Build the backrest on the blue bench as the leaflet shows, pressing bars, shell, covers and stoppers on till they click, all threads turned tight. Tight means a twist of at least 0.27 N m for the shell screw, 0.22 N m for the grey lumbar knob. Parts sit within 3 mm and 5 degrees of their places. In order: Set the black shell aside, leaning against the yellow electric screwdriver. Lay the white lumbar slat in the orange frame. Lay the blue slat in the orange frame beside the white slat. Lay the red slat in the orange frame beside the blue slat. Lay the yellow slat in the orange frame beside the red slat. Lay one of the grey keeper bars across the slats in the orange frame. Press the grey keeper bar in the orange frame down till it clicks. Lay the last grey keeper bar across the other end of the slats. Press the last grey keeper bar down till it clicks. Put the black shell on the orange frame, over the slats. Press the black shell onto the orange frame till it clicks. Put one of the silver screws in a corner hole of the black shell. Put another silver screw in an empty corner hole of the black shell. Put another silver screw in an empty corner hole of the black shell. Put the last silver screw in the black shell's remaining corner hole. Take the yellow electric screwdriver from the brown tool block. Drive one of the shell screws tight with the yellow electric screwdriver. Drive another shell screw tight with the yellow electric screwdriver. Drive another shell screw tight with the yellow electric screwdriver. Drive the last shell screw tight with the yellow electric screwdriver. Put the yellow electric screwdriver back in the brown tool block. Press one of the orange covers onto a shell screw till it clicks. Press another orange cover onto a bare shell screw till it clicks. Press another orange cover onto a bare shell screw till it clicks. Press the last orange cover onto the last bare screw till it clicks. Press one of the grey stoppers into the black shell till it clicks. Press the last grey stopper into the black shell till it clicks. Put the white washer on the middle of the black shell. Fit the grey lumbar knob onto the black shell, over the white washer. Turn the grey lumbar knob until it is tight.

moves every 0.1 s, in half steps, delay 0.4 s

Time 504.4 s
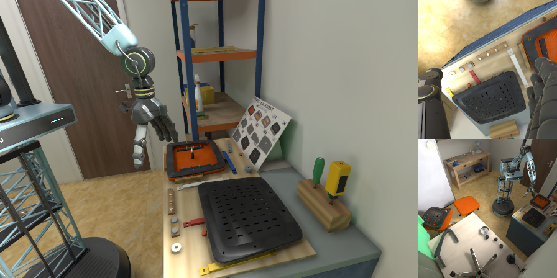C525 R449579410500600500534500594152t500408676i530590678m500590678r470590678e373422408

hold
R501502509500498500500t500503500i500497500m500497500r500497500
R502504522500496500500t500507500i500493500m500493500r500493500
R502506538500492500500t500510500i500490500m500490500r500490500
R503506547500490500500t500511500i500489500m500489500r500489500
R504508554500488500500t500509499i500490499m500490499r500490499
R505510560500484500500t500508499i500490499m500490499r500490499
R506510564500482500500t500506499i500490499m500490499r500490499
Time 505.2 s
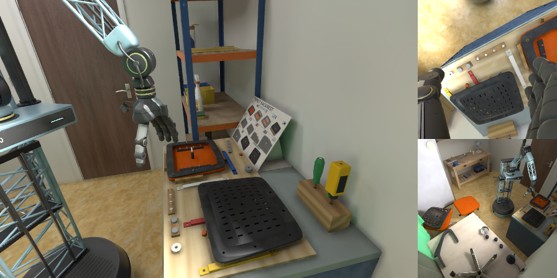C525 R449580413500600500533500595149t500412677i530585679m500585679r470585679e374422409

R506510564500480500500t500506500i500495500m500495500r500495500
R506510564500480500500t500507500i500494500m500494500r500494500
R505510562502480499500t500508500i500495500m500495500r500495500
R505510562502482499500t500501501i500497501m500497501r500497501
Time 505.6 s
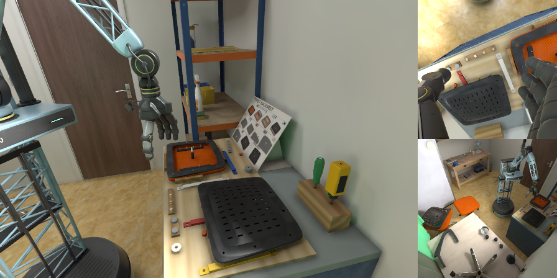C525 R450581424500600500523500597125t500423676i530571678m500571678r470571678e376423413

R504508561502484499500t500513502i500490501m500490501r500490501
R504508558500486500500t500500499i500499500m500499500r500499500
R505508551500486500500t500503499
R503508545500488500500t500504499i500499500m500499500r500499500
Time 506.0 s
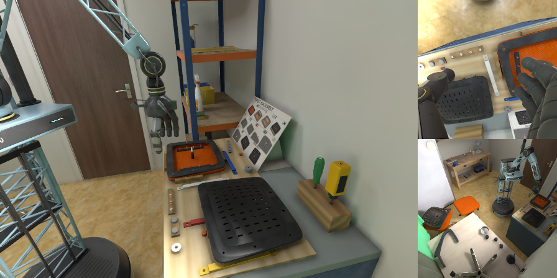C525 R451583435500600500511500599113t500429676i530565678m500565678r470565678e379425417

R504506537500492500500t500501500i500502500m500502500r500502500
R503504528
Rt500499500
R499500503502500499500
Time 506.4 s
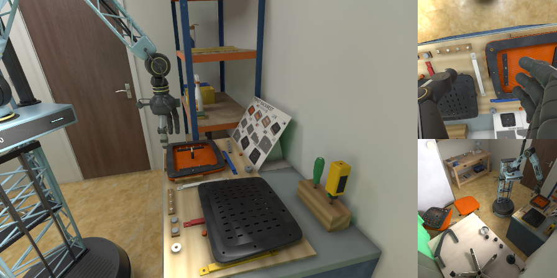C525 R453585448500600500499500600105t500434676i530562678m500562678r470562678e382427422

hold
hold
B500500499
B500500490
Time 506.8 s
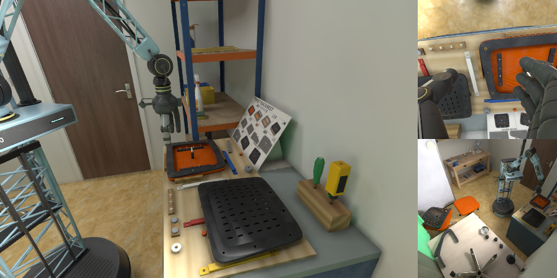C525 R453586453500600500497500600104t500435676i530563678m500563678r470563678e384429425

B500500475
R500500496 B500500458
R500500493 B500500445
B500500436
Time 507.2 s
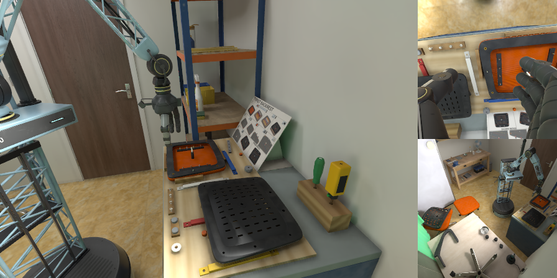C525 R453586453500600500497500600104t500435676i530563678m500563678r470563678e384428424

B500500432
B500500433
B500500439
B500500450
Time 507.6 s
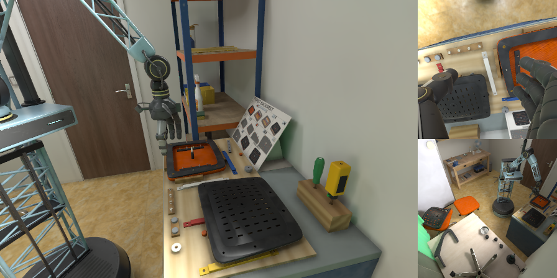C525 R455586432500600500509500600105t500435676i530563678m500563678r470563678e383428415

B500500465
B500500483
R500500504 B505500495
B514500501
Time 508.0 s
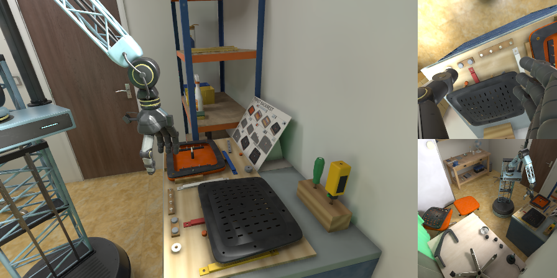C525 R453586402500600500527499596105t500435676i530563678m500563678r470563678e378428398

R503500501 B527500501
B539500501
B549500500
B557500500
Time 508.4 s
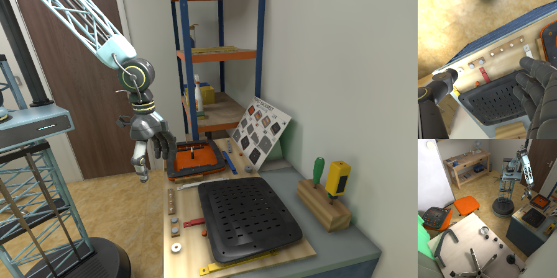C525 R452586395501600500531499595105t500435676i530563678m500563678r470563678e376429391

B564500500
B569500500
B571500500
B569500500
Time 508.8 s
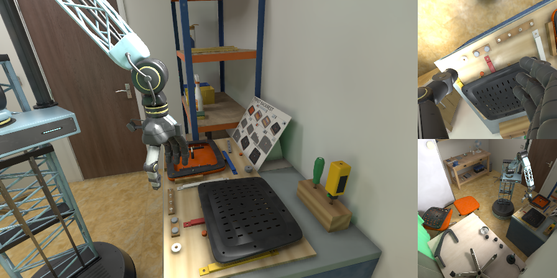C525 R465586384500600500531500595105t500435676i530563678m500563678r470563678e387428383

B565500500
B560500500
B552500500
B542500500
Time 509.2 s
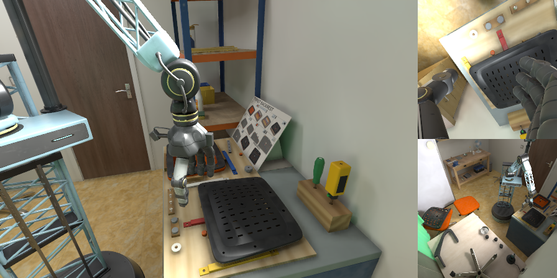C525 R486586366500600500531500595105t500435676i530563678m500563678r470563678e408428365

B530500500
B518500500
hold
hold
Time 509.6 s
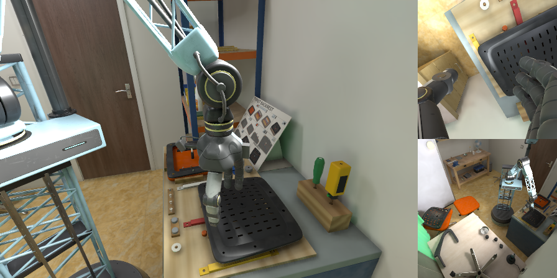C525 R504586351500600500531500595105t500435676i530563678m500563678r470563678e427428350

hold
R501512530497496499500
R505524560496494500500
R505534595491490501500
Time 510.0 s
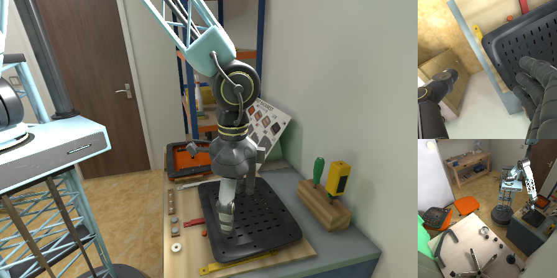C525 R509586347500600500531500595105t500435676i530563678m500563678r470563678e433429344

R508538607487486498500
R507542610486484499500e540522588
R506540608486484499500
R505540606486482499500
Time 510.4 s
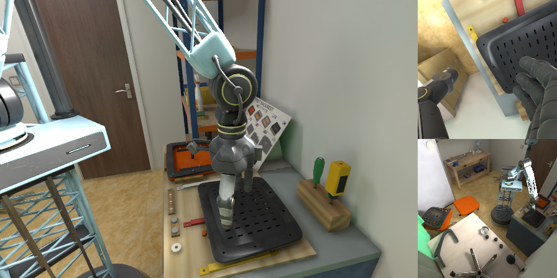C525 R509588352500600499529501596105t500435676i530563678m500563678r470563678e436429347

R506540608486482499500
R505542611484482500500
R506542613484482500500
R505542614482480501500
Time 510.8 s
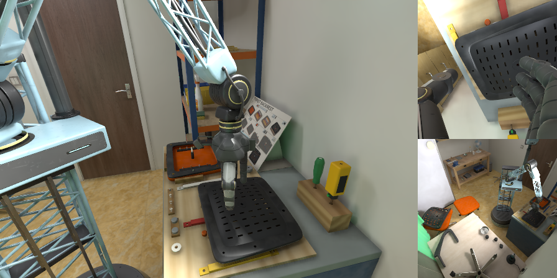C525 R511597376501599489518511598105t500435676i530563678m500563678r470563678e444434364

R506542615484482500500
R505544611485484502500
R506542608488486503500
R507536594489488502500
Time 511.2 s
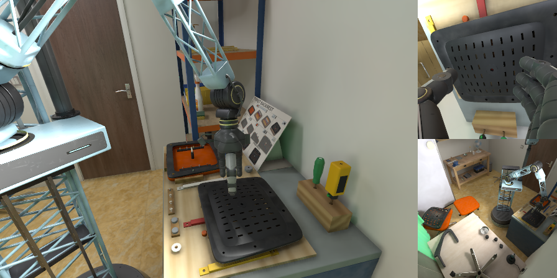C525 R513606399502598479505521598105t500435676i530563678m500563678r470563678e451441385

R505530579493490500500
R502518550496494500500
R500508523
hold
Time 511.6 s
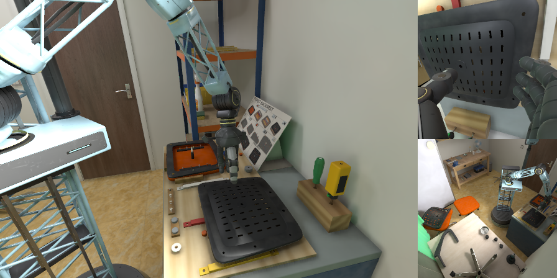C525 R515614421502595469494531595105t500435676i530563678m500563678r470563678e456453405

hold
hold
hold
hold
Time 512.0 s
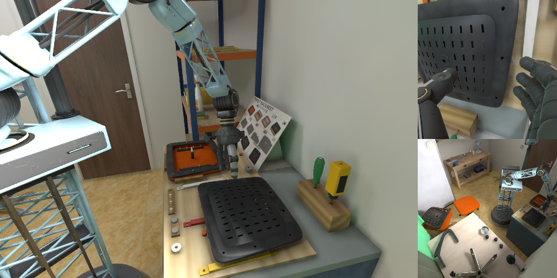C525 R516618430503594466491534593105t500435676i530563678m500563678r470563678e457460414

R501498497
R501498497
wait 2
R500518496
R498538492
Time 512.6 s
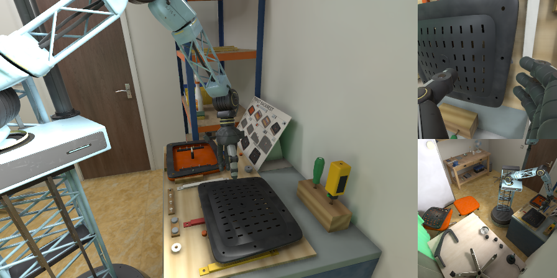C525 R516618429503594466491534594105t500435676i530563678m500563678r470563678e457459413

R498548489
R500542488
R502526480
R504510472
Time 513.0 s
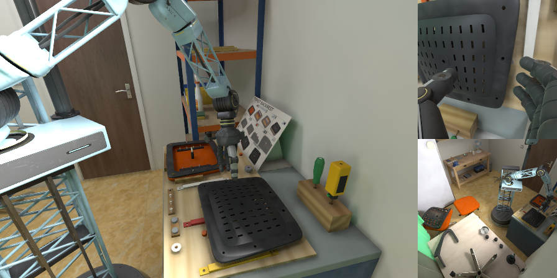C525 R516619429503594466491534594105t500435676i530563678m500563678r470563678e457460413

R507500465
R507498461
R509498457m500499500r500499500
R509498457i500499500
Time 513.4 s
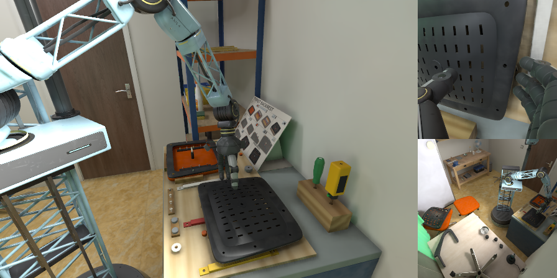C525 R516627426503594466490534594105t500435676i530563678m500563678r470563678e460465414

R509500457
R509500460
R507500465m500498500r500498500
R506500471i500498500
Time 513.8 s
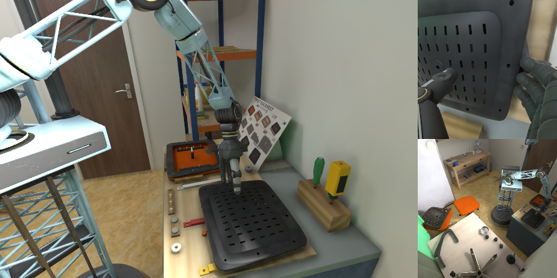C525 R517627418503594466490534594105t500435676i530564678m500564678r470564678e461464410

R504500484
R501496495
R499486503r500499500
R498472501t500501500i500497500m500497500r500498500
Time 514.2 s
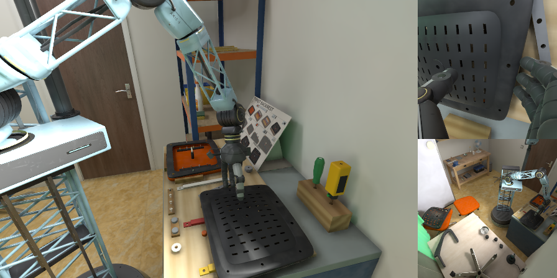C525 R519627411503594467490534594105t500435676i530564678m500564678r470564678e462463406

R501456490503508498500t500504500i500495500m500495500r500495500
R505450474510522494500t500508500i500492500m500492500r500492500
R510462447520542490500t500510500i500490500m500490500r500489500
R513480427530558487500t500509500i500489500m500489500r500488500
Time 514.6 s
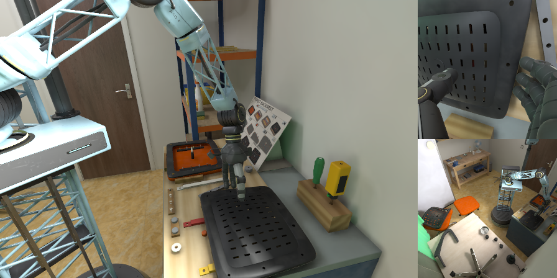C525 R519625409503594466490534594104t500435676i530562678m500563678r470562678e462463405

R515494419533568489500t500507499i500488500m500488500r500488500
R515496424535570493500t500506499i500488500m500488500r500488500
R512498430536570497500t500506500i500488500m500488500r500488500
R512498435535570500500t500508500i500488500m500488500r500488500
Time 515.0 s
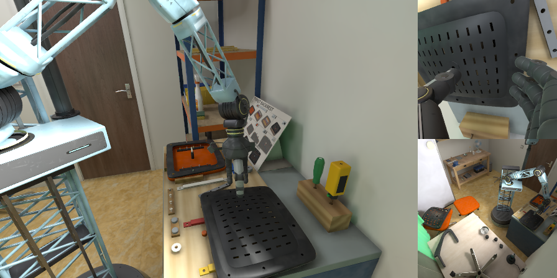C525 R520617403502597474511525596088t500443676i530554678m500554678r470554678e459455398

R512498437534570503500t500510500i500488500m500488500r500488500
R513500439534568506500t500512500i500495500m500495500r500495500
R513500439535568512500t500512500i500495500m500495500r500495500
R513500439535572516500t500512500i500496500m500496500r500497500
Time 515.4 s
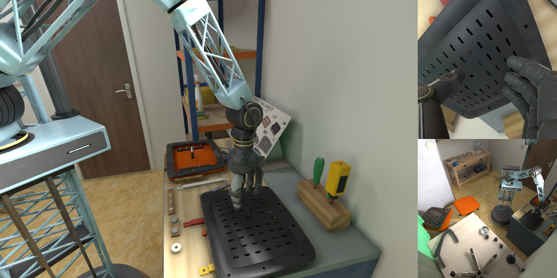C525 R522617390501600494552505585070t500449676i530542678m500542678r470541678e460452375

R512500437536572521500t500503500i500497500m500497500
R512500437536572525500t500512497i500491498m500491498r500491498
R512502437536570530500t500502500i500499500m500499500r500499500
R514502438537570534500t500502500
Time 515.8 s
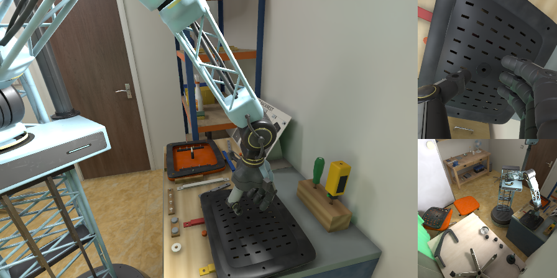C525 R525617379500599516586492551049t500460676i530532678m500532678r470532678e460454350

R513502439535568540500t500510497i500496499m500496499r500497499
R513500439534564542500t500501501i500502501m500502501r500502501
R512502437534562545500
R512502435534560550500t500496502r500503501
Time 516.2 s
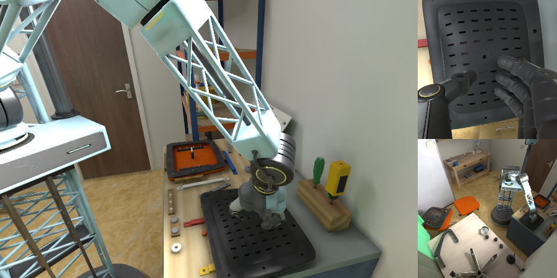C525 R527616367498592539600501501033t500469675i530526677m500526677r470525677e457462328

R514502434534556554500
R515504431534552557500
R515508428531548560500
R515512424531546563500
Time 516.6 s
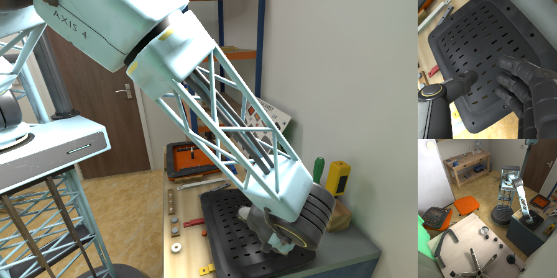C525 R529616353497578563582537458034t500471675i530528678m500528678r470528678e456473313

R515526428530540562500
R513548436527534556500
R507564454520524542500
R503570477512512521500
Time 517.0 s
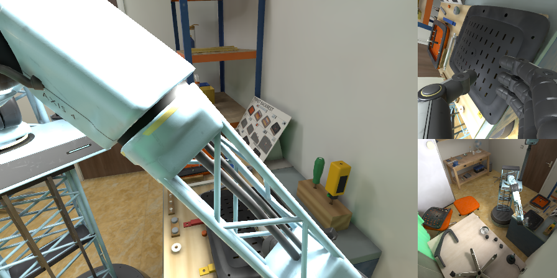C525 R532616339495560580542574447036t500470676i530529678m500529678r470528678e457488304

R499556494
R498532501
hold
hold
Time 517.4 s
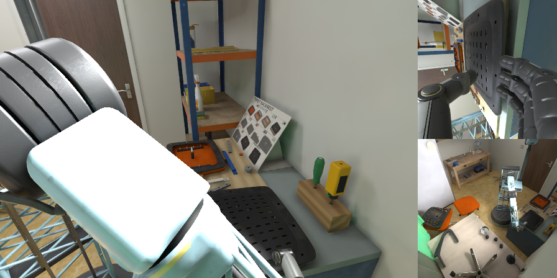C525 R534625328496544590503590456036t500470676i530529678m500529678r470528678e459512298

hold
R493502509498502501500
R487506517
R487504524
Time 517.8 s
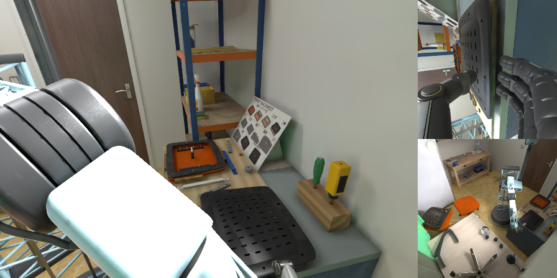C525 R534631327496543590502590457036t500470676i530529678m500529678r470528678e460521298

R492502526
R495500526
R492500526t500502500i500497500m500497500r500498500
R494498517t500505500i500494500m500494500r500499500
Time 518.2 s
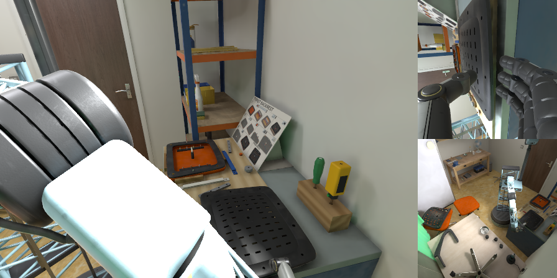C525 R532632330496544590501590456036t500470676i530529678m500529678r470528678e460519298

R497496507m500499500r500499500
R499496498t500505500i500494500
R498496497503500501500t500505500i500494500
R498494497t500505500i500494499
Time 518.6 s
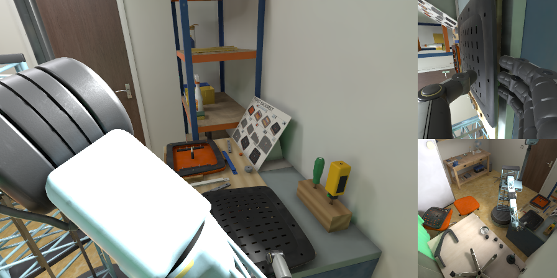C525 R531632335496544590501590456035t500470676i530528678m500528679r470529678e460517298

R501494497503500501500t500505500i500499499m500499499
R501490497503500498500t500505500
R499492498504500500500t500505500i500501500
R499488498504500500500t500505500
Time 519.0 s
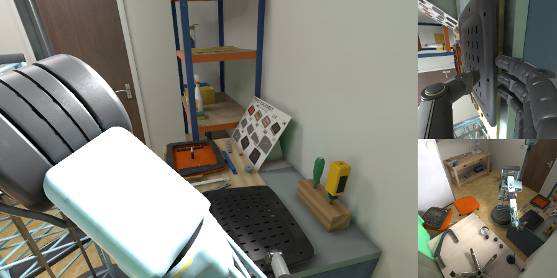C525 R531632335496543590501590457029t500476676i530521679m500528679r470529679e460516298

R500486500t500505500
R502484499502500499500t500505500
R501484497503500498500t500505500
R499486498t500505500e502492503
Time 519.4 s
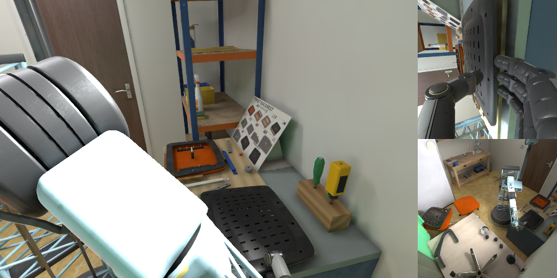C525 R531630334497541591501591459023t500481676i530520678m500528678r470530679e459516297

R499486498503500501500t500505500e501494502
R498486501503500501500t500503499i500498500m500498500r500496499e502498499
R500490500t500511494i500493497m500493498r500490497
Rt500521487i500487495m500487496r500484495
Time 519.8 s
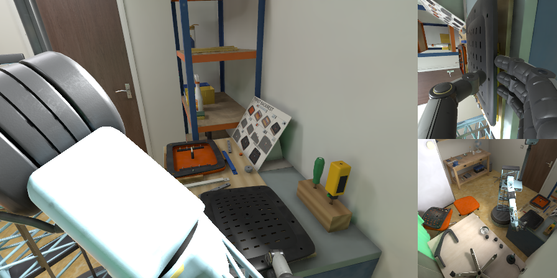C525 R531627334497539592502592461018t500486676i530521678m500528678r470530679e459515297

Rt500527483i500484494m500483495r500481494
Rt500520487m500488496
Rt500517490i500490497m500488497r500485496
Ri500495499m500487496r500484495
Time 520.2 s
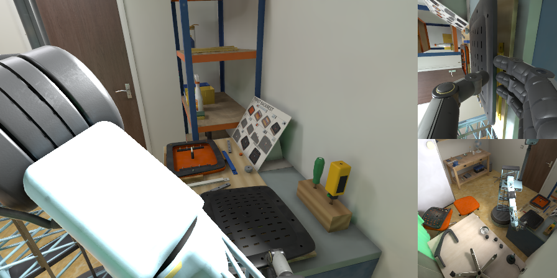C525 R531625334497538592502593462007t500494673i530517677m500524677r470527678e459514297

R499480503496500500500e492474495
R497444507487500498500t500516490i500497499m500486495r500483494e488422500
R495416515479500496500t500517490m500485496
R492410526475500494500r500483494
